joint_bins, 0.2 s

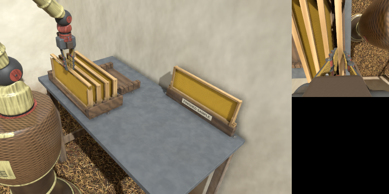R joints 17 -20 39 115 0 45 109, 377 -106 208, 0 0 -100, -80 60 0, 18. Torso joints 260. Base. Camera -753 -717 895, 81 11 -58, 19 -98 8

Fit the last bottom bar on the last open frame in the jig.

129 129 129 128 128 126 127 16 128 128 128 128
